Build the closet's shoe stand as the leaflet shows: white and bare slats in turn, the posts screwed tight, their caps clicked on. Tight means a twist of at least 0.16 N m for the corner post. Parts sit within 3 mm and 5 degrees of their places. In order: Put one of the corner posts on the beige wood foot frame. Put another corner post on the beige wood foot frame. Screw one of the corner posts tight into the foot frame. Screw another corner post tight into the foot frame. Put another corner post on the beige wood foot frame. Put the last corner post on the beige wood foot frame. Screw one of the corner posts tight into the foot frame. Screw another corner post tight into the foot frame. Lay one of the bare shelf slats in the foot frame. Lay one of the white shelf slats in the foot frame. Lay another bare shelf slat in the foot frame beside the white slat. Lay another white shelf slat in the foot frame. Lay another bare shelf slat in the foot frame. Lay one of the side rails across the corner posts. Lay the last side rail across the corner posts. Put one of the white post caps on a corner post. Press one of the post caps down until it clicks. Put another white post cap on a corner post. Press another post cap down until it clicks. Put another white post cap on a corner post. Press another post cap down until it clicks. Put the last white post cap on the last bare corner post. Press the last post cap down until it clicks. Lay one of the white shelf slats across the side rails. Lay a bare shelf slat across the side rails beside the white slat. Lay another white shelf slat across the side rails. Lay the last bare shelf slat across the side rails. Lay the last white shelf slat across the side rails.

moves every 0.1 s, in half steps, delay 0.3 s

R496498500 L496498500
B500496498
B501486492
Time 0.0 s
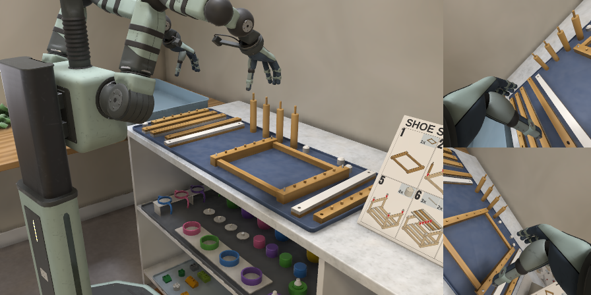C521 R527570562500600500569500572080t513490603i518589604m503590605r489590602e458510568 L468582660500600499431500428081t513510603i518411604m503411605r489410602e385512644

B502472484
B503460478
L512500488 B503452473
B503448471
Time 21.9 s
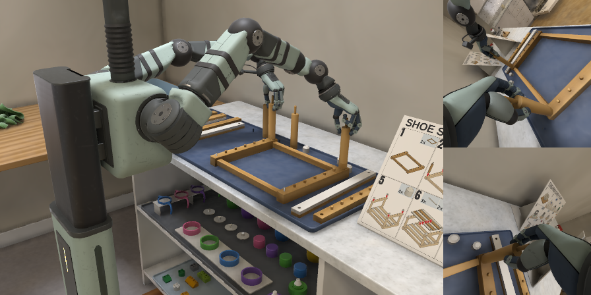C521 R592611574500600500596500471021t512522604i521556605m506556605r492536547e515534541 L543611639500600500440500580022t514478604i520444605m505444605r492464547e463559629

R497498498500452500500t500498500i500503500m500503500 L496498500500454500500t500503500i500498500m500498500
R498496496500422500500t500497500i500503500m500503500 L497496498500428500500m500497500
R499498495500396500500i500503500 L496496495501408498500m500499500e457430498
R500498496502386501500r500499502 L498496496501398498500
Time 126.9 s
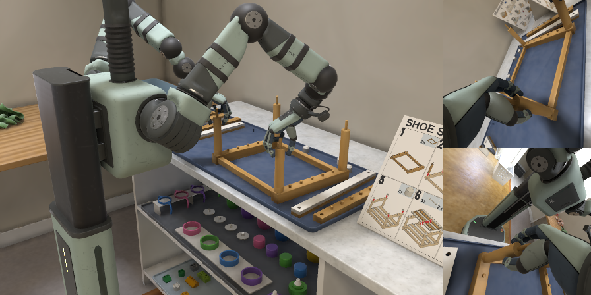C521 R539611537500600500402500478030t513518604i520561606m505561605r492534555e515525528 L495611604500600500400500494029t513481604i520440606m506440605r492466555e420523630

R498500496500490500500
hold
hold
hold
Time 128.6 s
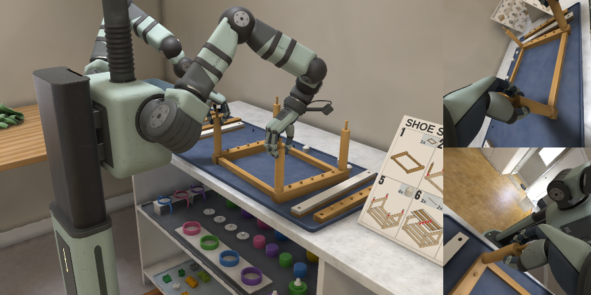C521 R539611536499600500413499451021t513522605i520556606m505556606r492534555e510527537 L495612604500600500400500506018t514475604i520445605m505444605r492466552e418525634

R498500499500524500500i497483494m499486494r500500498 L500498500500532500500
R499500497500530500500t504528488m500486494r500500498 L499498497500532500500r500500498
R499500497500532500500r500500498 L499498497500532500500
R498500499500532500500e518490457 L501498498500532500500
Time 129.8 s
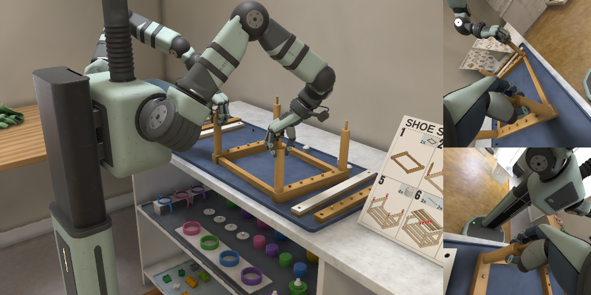C521 R539611536500600500400500505017t510524604i520554605m505555605r492535548e517522519 L495611604500600500428500569018t514475604i520445605m505445605r492465548e417534641

hold
hold
R498500499500502500500
R498500499500510500500 L500496500500508500500
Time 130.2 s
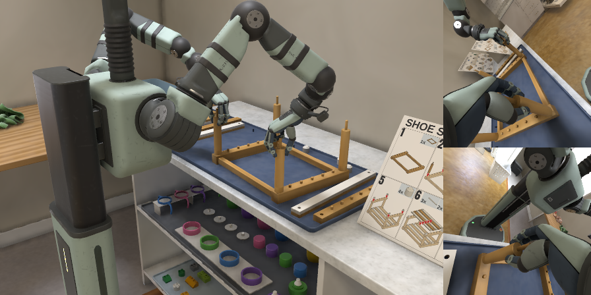C521 R539611536500600499400500502018t511524604i520554605m505555605r492536547e517523520 L495612604500600500425500567018t513476604i520446605m505445605r492464547e417533641

R498500499500518500500t508529488 L500494500501516498500
R499500497500522500500 L500496500503524499500
R499500497500522500500 L499496497502530501500t500472488
R499500497501514498500 L499496497499530502500
R498500499501506498500 L498498499500530500500
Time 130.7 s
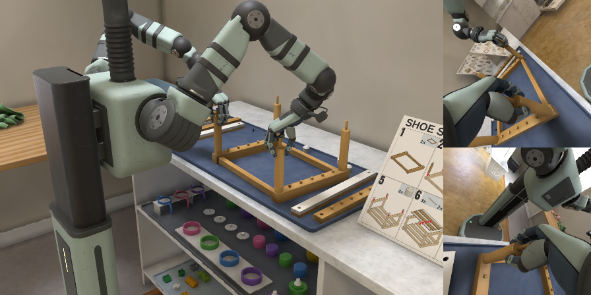C521 R539611536500600499401500511018t511524604i520554605m505555605r492536547e518522517 L495611605501600500431500573018t513475604i520445605m505445605r492464547e418533641

R498500499 L500498500500524500500
L501498498500516500500
Rt509529487 L499498497500510500500
L499498497500510500500
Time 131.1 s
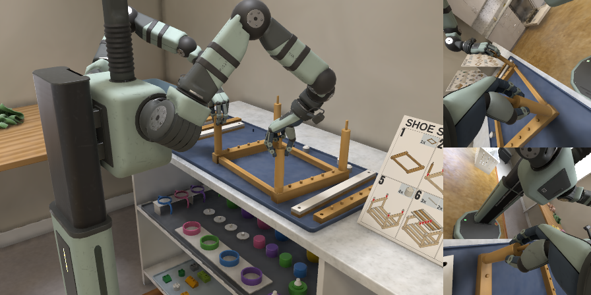C521 R539611536500600499402500519018t511524604i521554605m505555605r492536547e517521516 L495611605500600500449500586018t512475604i520446605m505445605r492464547e422533640

L499498497500510500500
L499498497500510500500
L499498497500510500500
Rt510529487 L499498497502510501500
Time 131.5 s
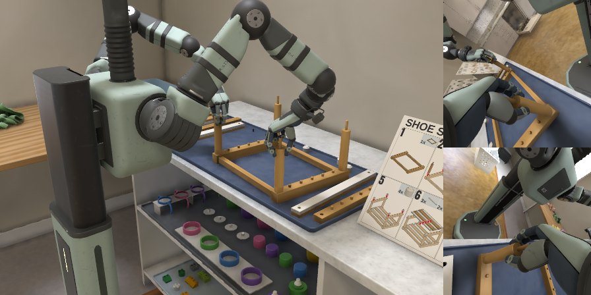C521 R539611536500600499402500519018t511524604i521554605m505555605r492536547e517521516 L495611605500600500457500590018t512476604i520446605m505445605r492464547e423533640

L499498497503512499500
L499496497500512500500
L501496498500510500500
R498500499500500500500 L498498499500500500500
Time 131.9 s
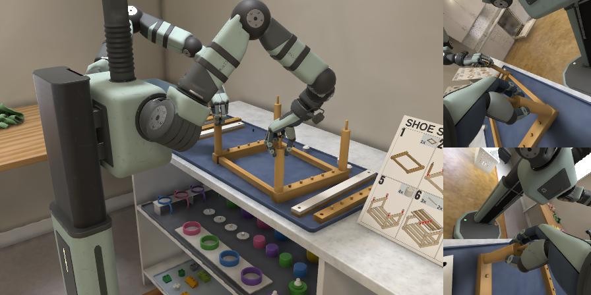C521 R539611536500600499402500519018t511524604i521554605m505555605r492536547e517521516 L495611605500600500466500594018t512476604i520446605m505445605r492464547e425533639

hold
Rt511529487i497483494
L499498497
hold
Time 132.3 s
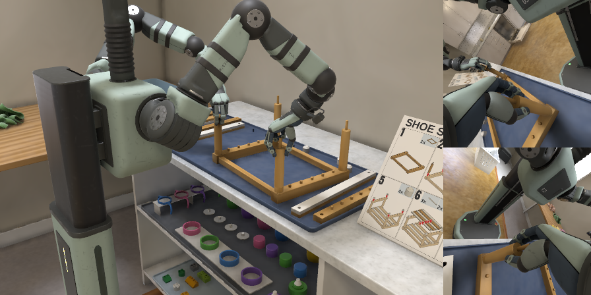C521 R539611536500600499402500518018t511524604i521554605m505555605r492536547e517521516 L495611605500600500468500595018t512476604i520446605m505445605r492464547e426533639

hold
R499500497500506500500 L499496497500504500500
R499500497500512500500 L501496498500512500500
R499500497500516500500 L502496501500522500500
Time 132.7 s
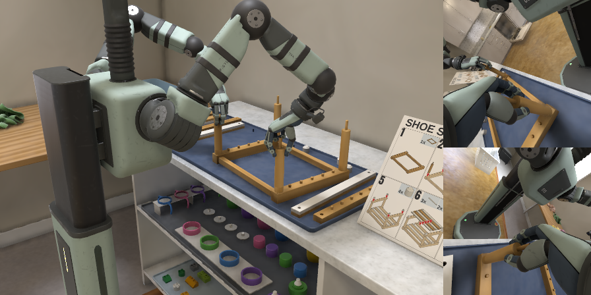C521 R539611537500600499402500518017t513524604i521554605m505555605r492536547e517521516 L495611605500600500468500595018t512476604i520446605m505445605r492464547e426533639

R498500496500518500500 L502496501500528500500
R499500497500514500500 L501498498500532500500
L499498497501532498500
L499498497502526501500
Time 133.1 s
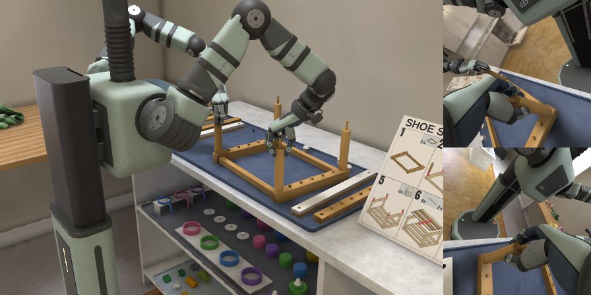C521 R539611536500600499404500526017t513524604i521553605m505555605r492536547e517521514 L495611605500600500479500598018t512475604i520446605m504445605r492464547e429532637

L499498497502518501500
R498500499500500500500 L498498499499494497500
hold
L497498498500496500500
